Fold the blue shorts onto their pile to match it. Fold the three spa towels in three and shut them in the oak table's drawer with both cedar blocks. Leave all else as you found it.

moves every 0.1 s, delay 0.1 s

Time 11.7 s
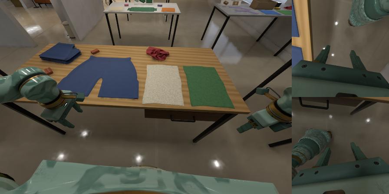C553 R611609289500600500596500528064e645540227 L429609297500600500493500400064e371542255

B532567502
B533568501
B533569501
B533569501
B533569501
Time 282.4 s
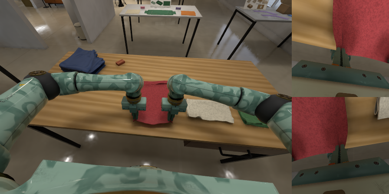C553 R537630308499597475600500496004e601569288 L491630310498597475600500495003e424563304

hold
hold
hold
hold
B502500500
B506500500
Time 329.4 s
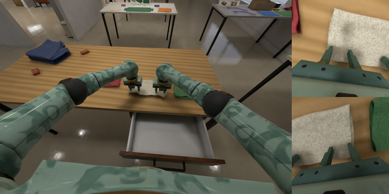C553 R531643366502598519600500490044e565573294 L484642371502598517600500490047e442571304

hold
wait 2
R500499500500500500503
R500500500 L500501499
R500502499 L500503499
R500503499500500500497 L500504499
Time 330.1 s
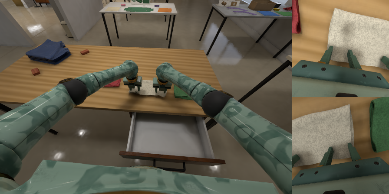C553 R530643367502598519600500490047e564573294 L484643371502598517600500490047e443571304

R500503500 L500503500
R500503500 L500503500
R500503500
L499503499
R500503500
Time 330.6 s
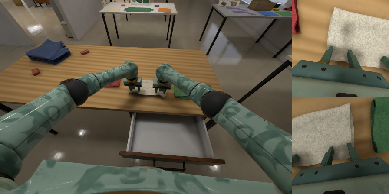C553 R530644367502598519600500490044e563573295 L484644371502598518600500490046e443571304

R500503499500500500503
hold
L500503500
hold
L499503499
R500503500
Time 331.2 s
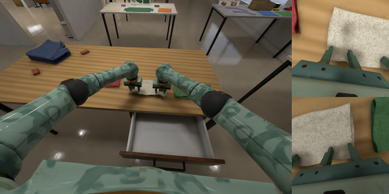C553 R530644367502598519600500491047e563574295 L484644371502598518600500490046e443571304

hold
hold
hold
R500503500500500500494 L500504499499500500494
hold
R499503500500500500493 L501503499500500500494
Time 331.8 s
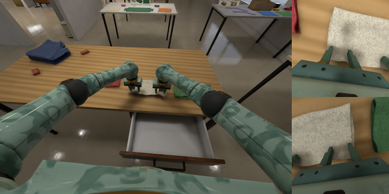C553 R530644367502598519600500491041e563573295 L484644371502598517600500490041e444571304

R498503500 L502503499
R498503500500500500494 L502503500500500500493
R498503500 L503503499
R498503500500500500494 L502503499499500500494
L502504500
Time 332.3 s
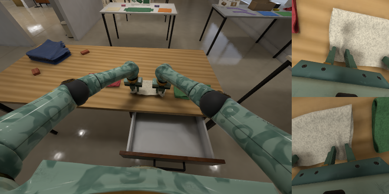C553 R530644367502598519600500491024e562573295 L485644371501598518600500490024e444571305

R498503500500500500493 L502504500500500500493
R498503500 L503503499
R498503500500500500494 L502504499500500500493
R498503500 L502503499
R499504500500500500495 L501503499500500500493
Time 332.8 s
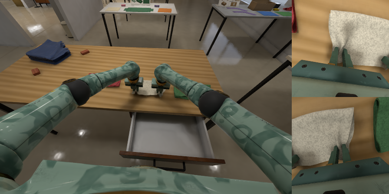C553 R528644367502598520600500491013e561573295 L486644371501598518600501490015e445571305

R498503500 L502504500
L502504500499500500494
R498504500 L502503500499500499494
L502504499500500499494
hold
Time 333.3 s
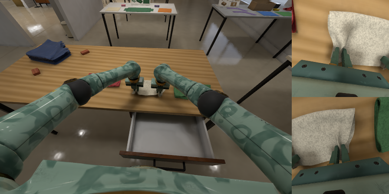C553 R528644367502598520600500490009e560573295 L487643371501598517600501490011e446571305

L501503499
R499503499
hold
hold
hold
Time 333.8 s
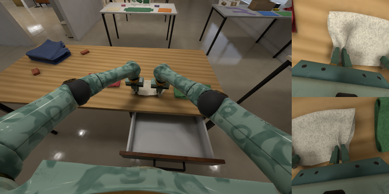C553 R528644367503598520600499490009e560573295 L487643371501598518600501490011e445571305

hold
R499499498 L501500498
R500494497499500501500 L501495497
R501491496 L501492496
R502489496 L502490496
R502489495 L501489496
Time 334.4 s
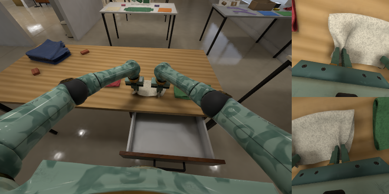C553 R528641366502598519600500490008e563573294 L487641369502598518600500490009e443571304

R502489496 L501489496
R502489496 L500489496499500500500
R502489496 L500489497
R501489496499501500500 L501489497
R502490496 L501491496
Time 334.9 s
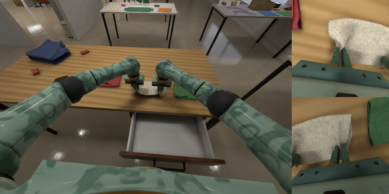C553 R529635364502598519599500490008e570573295 L488635368502599517600500490009e439568305

R501493497 L500494497
hold
hold
hold
hold
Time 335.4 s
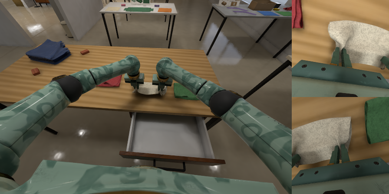C553 R529633363502598518599500490008e571573295 L488633367502599517600500490009e439568305

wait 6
R500493492 L500493492
R500487485499499500500 L500486485
R500484481 L499483481
R499484481499500500500 L499483481
R499485481 L499484482499500501500
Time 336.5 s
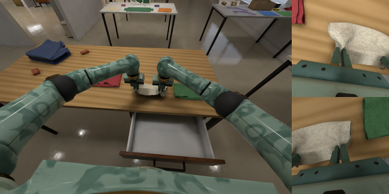C553 R529628357501598518600500490008e578574294 L488628361502598517600500490009e432566305

R500485481498500500500 L500484482
R501486481 L501485481
R502486480498499500500 L502486480498500500500
R504489479 L504489479
R507492479498500500500 L506491478
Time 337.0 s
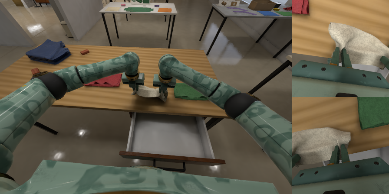C553 R530621347501599516600500491008e586573292 L489621351502599516600500490009e426563305

R509495478498500500500 L508494477498500501500
R509495477498499500500 L509495477
R510496476497499500500 L510496477498499501500
R510496477 L510495476498499500500
R510496477498500500500 L509495476
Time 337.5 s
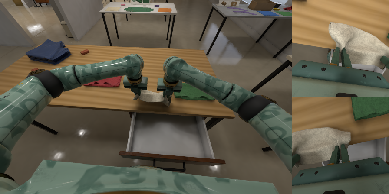C553 R534618336501599513600500492008e595573289 L494618339501599513600500491009e426562305

R510496477498500500500 L509496477498500500500
R511497477498499500500 L510497477
R512498478498499500500 L511498477498499501500
R513500479498500499500 L513500479498499501500
R514502480498500499500 L514501481
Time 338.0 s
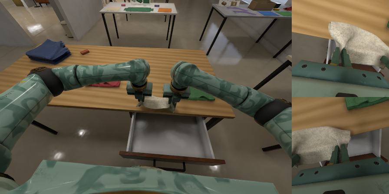C553 R540616324500599511600501492008e605571285 L500616327501599511600500492009e429560306

R515504482497499500500 L514503481498500500500
R516505482 L515504481
R516504483498500500500 L515505481498499500500
R516504482498500500500 L515505482
R515505483 L515505482
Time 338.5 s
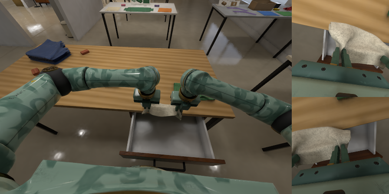C553 R549619315500600508600500493008e614572278 L508619317501600508600500493009e436562307

R515505483498499500500 L515504482499500501500
R516505483 L515504482498499501500
R515504484 L515504483498499500500
R509503489499500500500 L509503489
hold
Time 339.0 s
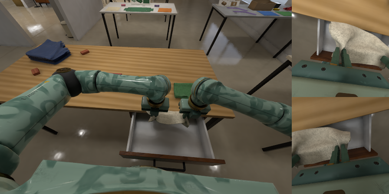C553 R557621306500600506600501494008e621572270 L516621309500600505600500493009e444563307

hold
hold
R501499500
L500499499
hold
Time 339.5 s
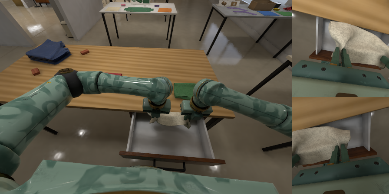C553 R557622306500600505600501494008e621571270 L516621308500600505600500493009e444563307

hold
hold
R502511499 L502511499
R505522498499500499500 L505522499
R506527498 L506527498499500500500
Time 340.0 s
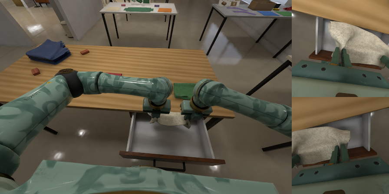C553 R558625306500600505600500494008e621574269 L517625308500600505600500493009e445566306

R505526498e498516488 L506527499
R504525498499499500500 L505526499
R504524498 L505525498500500500500
R503523498500500500500 L504523499
R502522499 L502522499
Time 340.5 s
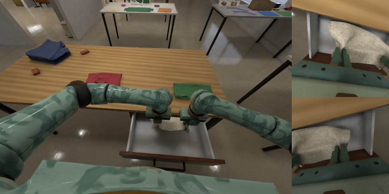C553 R560639305501600503600499494008e620581263 L520639308500600503600500493009e449575302

R502520499 L501521498
R501519498 L501520499
R501519498 L501519499500499500500
R501520499 L501519499
R501519498 L500519498
